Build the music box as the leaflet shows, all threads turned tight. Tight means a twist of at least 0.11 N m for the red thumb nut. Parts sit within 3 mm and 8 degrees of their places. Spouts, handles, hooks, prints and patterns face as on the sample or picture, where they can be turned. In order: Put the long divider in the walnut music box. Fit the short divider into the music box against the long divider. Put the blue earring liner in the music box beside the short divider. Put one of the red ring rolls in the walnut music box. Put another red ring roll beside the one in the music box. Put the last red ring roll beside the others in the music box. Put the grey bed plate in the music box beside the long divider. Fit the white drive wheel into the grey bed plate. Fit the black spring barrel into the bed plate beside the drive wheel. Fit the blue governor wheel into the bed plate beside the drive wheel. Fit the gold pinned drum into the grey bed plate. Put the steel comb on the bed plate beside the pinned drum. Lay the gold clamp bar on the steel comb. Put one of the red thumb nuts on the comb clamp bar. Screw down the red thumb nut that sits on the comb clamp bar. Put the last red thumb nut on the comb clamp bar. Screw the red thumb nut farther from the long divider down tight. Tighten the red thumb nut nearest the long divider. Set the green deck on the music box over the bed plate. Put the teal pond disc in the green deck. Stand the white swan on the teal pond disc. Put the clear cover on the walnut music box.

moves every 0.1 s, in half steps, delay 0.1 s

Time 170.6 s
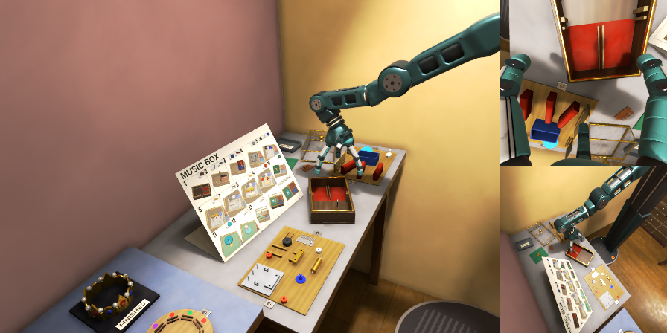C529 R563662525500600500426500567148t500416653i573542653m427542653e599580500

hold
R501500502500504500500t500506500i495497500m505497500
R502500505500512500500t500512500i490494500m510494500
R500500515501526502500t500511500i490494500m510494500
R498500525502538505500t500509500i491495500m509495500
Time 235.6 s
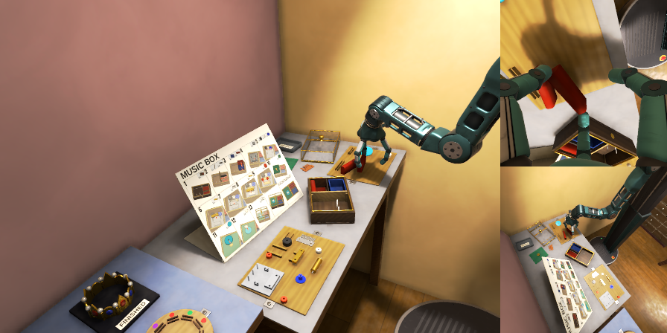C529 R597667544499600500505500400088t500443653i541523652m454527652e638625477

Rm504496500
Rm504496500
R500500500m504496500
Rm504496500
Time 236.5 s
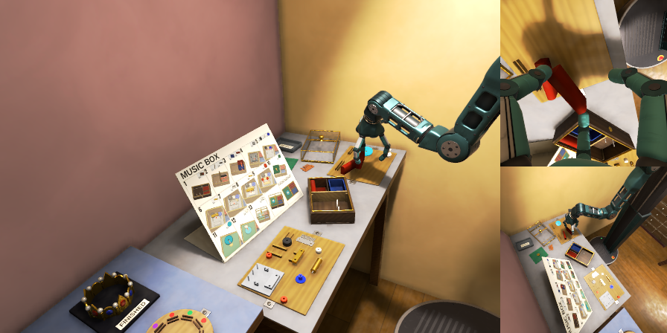C529 R594664542500600500508500400088t500443653i540523652m454527653e637625477

R426498456500484500500m504495500
R417498451500482500500m504495500
R414500448500480500500m504495500
R414500448498480501500m504495500
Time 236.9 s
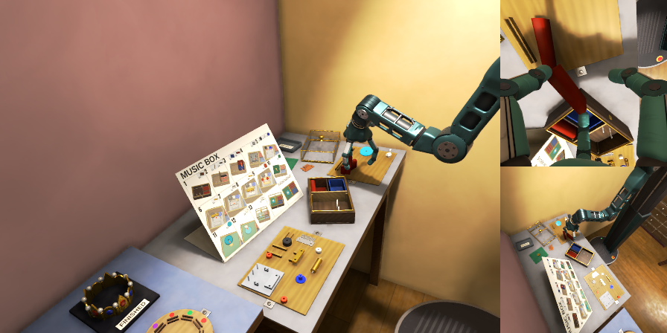C529 R578664533500600500520500402088t500443653i540523652m454527653e630624475

R415500450498482501500m504495500
R415500450500482500500m504495500
R423500455501482502500m504495500
R436498463501486502500m504495500
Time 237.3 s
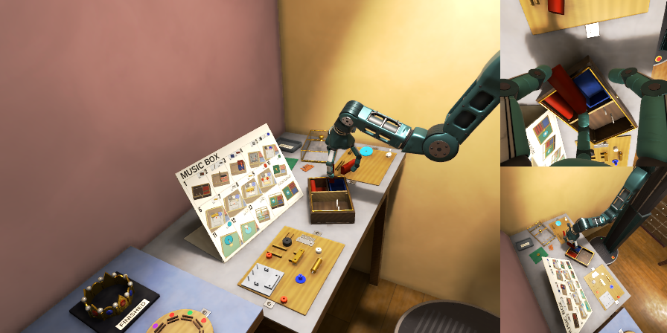C529 R560664522501600500533500406088t500443653i540523652m454527653e621620474

R456498474498490501500m504495500
R473498483498494501500m504495500
R488500492m504495500
Rm504495499
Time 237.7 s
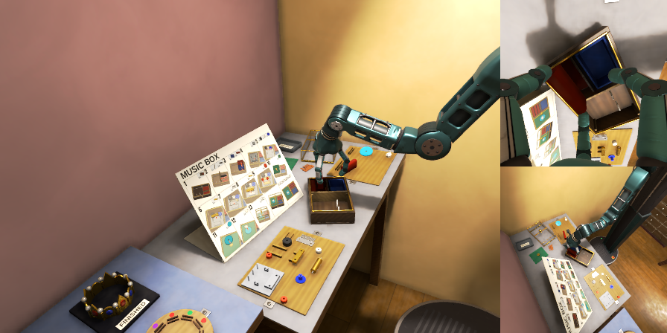C529 R551664517500600500539500408088t500443653i540523652m454527653e617619474

R500500500m504495499
Rm504495500
Rm504495500
R500502500m504495500
R498504501m504495500
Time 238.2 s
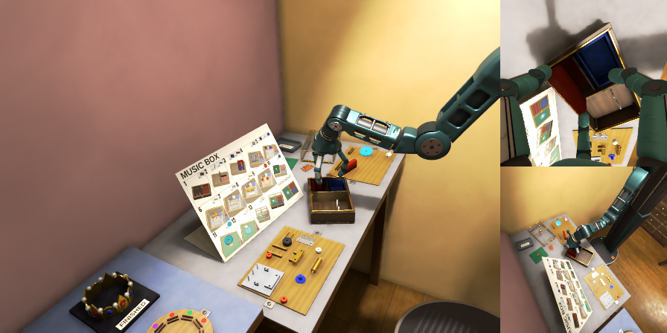C529 R551664517500600500539500408088t500443653i540523652m454527653e617619474

R499512503m504495500
R499518503m504495500
R500526500m504495500
R500528500m504495500
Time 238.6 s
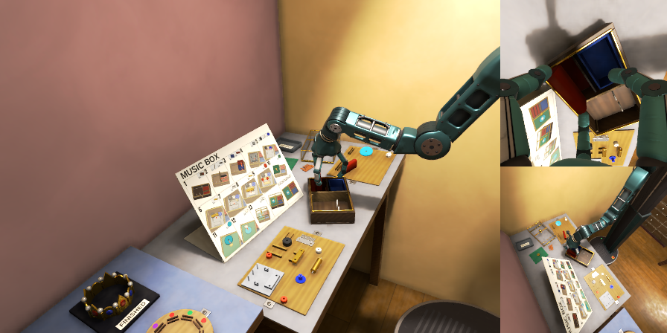C529 R551667517500600500539500408088t500443653i540523652m454527653e617619474

R499524498m504495500
R498516501m504495500
Rm504495500
Rm504495500
